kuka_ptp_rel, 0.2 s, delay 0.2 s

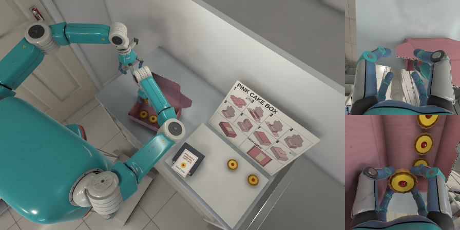R joints 66 24 -57 80 67 -98 -77, 487 -83 955, -1 -1 -100, -76 65 0, 46, tips 0 -29 122, 30 0 122, 0 30 123, -29 0 122. L joints 97 25 -80 64 -76 83 18, 532 24 1090, 0 -11 -99, 77 -63 7, 61, tips 0 37 123, 37 0 123, 0 -37 123, -37 0 123. Torso joints 523. Base. Camera 115 -464 1886, 36 22 -91, 53 -85 0

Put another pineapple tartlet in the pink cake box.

R: PTP_REL {A1 0.12, A2 -0.22, A3 -0.06, A4 -0.29, A5 -0.03, A6 -0.01, A7 -0.02}
R: GRIP(30.7)
L: PTP_REL {A1 -0.10, A2 0.21, A3 0.02, A4 0.14, A5 0.01, A6 -0.05, A7 -0.09}
L: GRIP(61.2)
